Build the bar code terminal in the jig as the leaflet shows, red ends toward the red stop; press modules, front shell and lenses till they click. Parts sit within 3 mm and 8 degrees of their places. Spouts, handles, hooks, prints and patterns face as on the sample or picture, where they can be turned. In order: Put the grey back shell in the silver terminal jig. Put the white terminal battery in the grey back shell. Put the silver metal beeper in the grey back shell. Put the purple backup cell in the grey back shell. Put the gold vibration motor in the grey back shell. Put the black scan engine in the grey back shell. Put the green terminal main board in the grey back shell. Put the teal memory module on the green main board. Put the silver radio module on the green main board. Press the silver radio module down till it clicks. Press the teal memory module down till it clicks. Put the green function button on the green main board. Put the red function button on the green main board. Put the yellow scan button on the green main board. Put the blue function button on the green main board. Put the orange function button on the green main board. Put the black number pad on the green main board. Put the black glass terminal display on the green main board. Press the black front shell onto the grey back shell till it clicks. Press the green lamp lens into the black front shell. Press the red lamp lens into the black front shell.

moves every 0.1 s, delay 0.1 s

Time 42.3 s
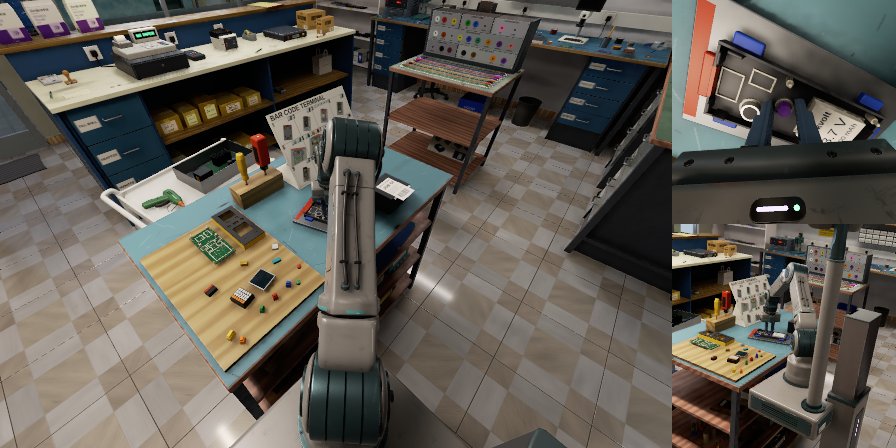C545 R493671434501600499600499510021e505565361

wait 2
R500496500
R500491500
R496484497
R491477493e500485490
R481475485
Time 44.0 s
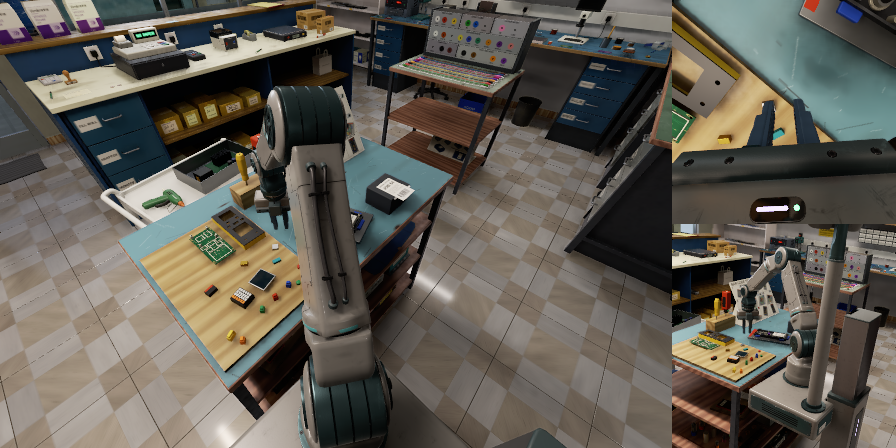C545 R455657404501600500600499509021e487545343

R460502468
R462504470
R467507474
R476509481
R486510490500501501500
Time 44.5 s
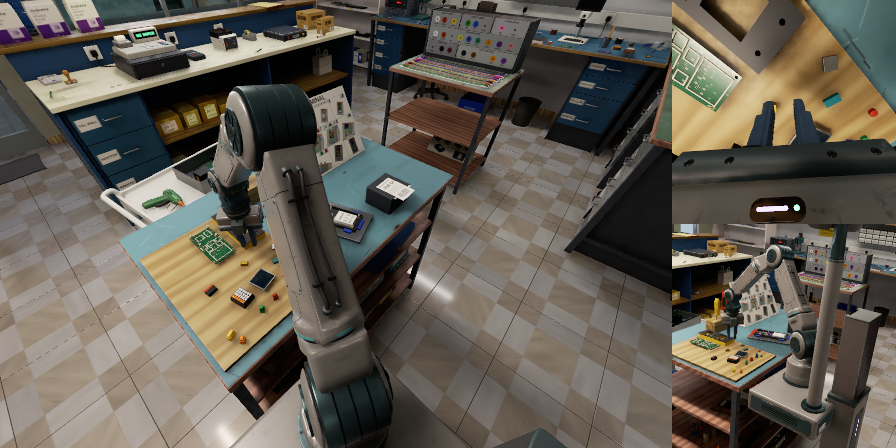C545 R434659388501600500600499509021e477543337

R494508495
hold
R500501500
hold
hold
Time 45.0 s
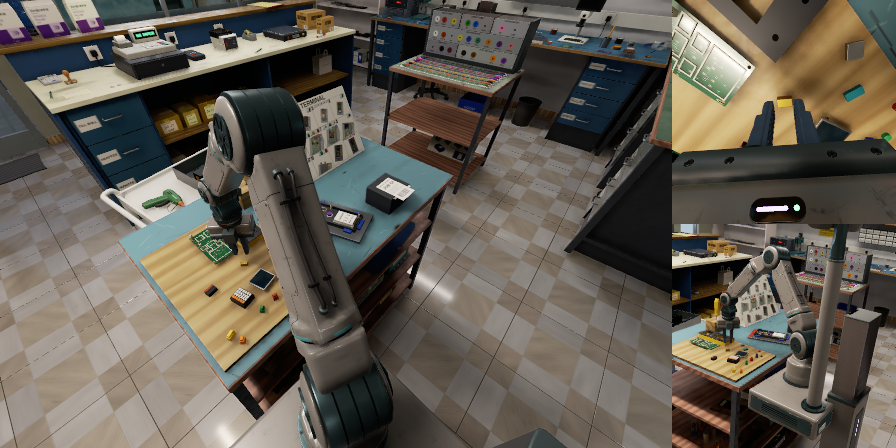C545 R430662385500600500600500508021e474544337

R501505495500500500510
R501511491
R501514492
R500515495500500499500
R500514498
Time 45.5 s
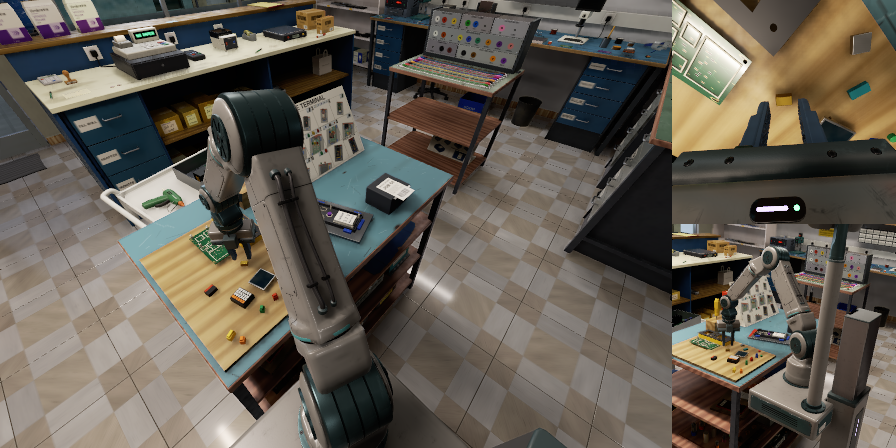C545 R430666382500600500600500508031e473545338

R500512499
R501509500
R500506500
hold
R500500500
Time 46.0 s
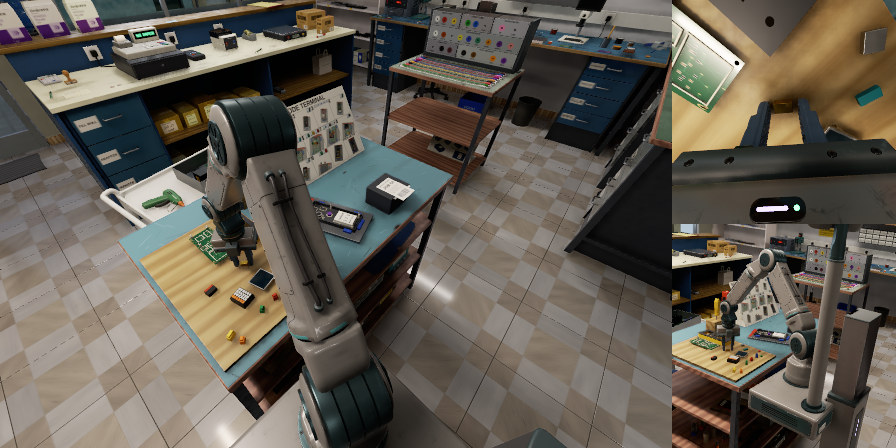C545 R430672381501600500600499508031e470547340

hold
hold
R500500500500500500485
hold
hold
hold
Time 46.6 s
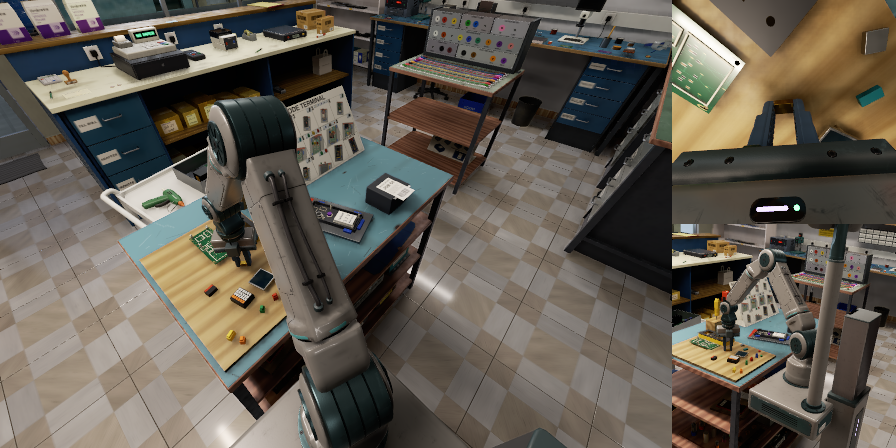C545 R430672381501600500600499508020e470547340

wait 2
R500499500
R500494500
R501487501
R505477506500501500500
R511472512500503500500
R521474523500506501500
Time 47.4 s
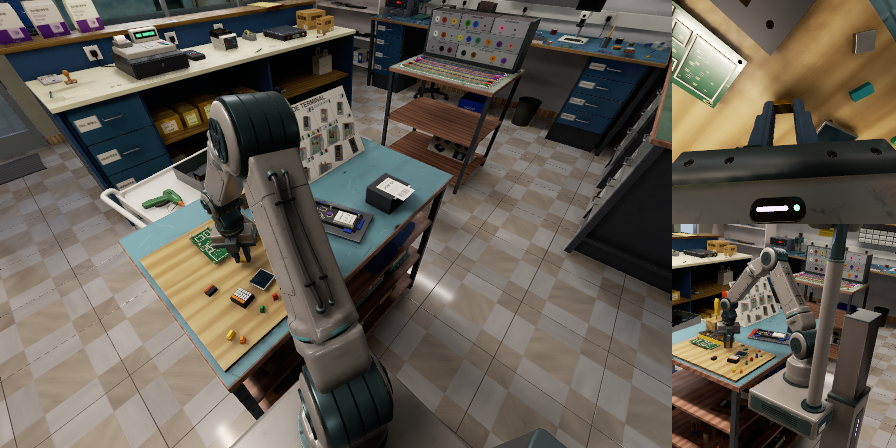C545 R431666383501600500600499508020e473545338

R531481532500508500500e522497506
R536489538500509500500
R537496539500509500500
R537499539500509500500
R537500539500510500500
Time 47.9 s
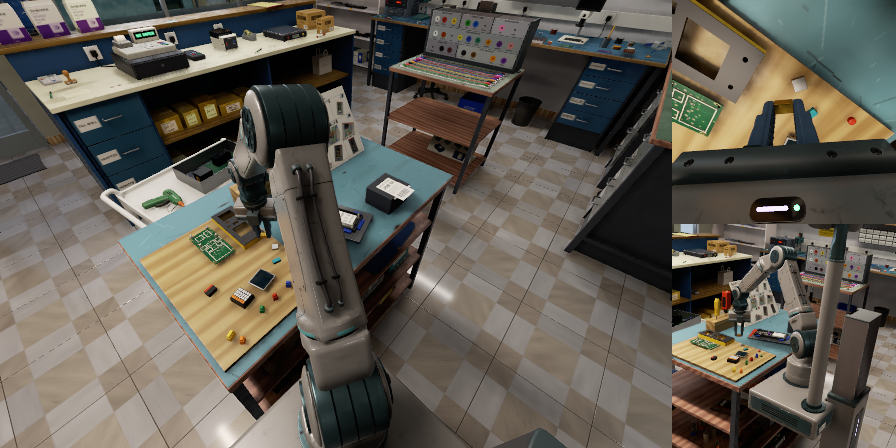C545 R447658399501600500600499494020e483544341

R538501539500510500500
R537501539501509500500
R537501539501509500500
R537501539501509500500
R537503539500510500500
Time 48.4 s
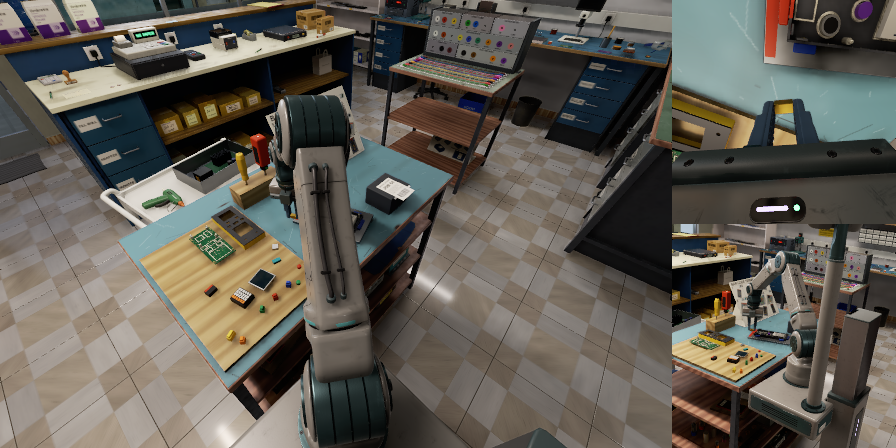C545 R467658420500600500597500476020e490551350

R536504538500509500500
R532507534500508500500
R527510528501507500500e513522517
R517511518501505500500
R509510509
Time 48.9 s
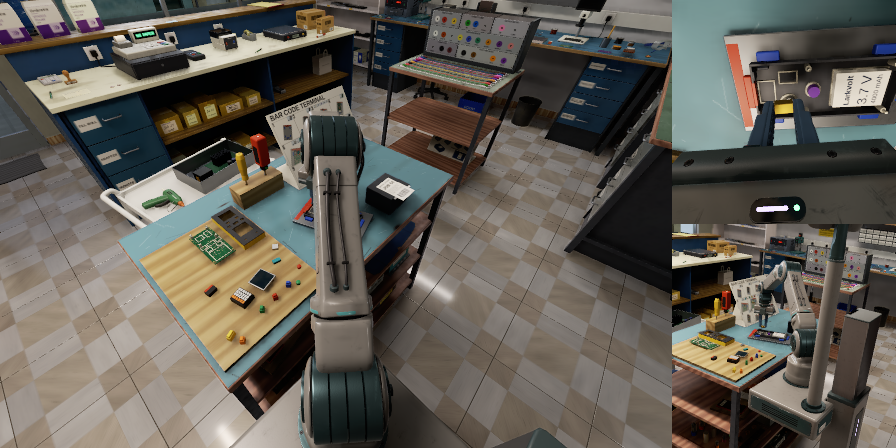C545 R485661438500600500592500461020e497564361

R503506503
R501502501
hold
hold
R500505500
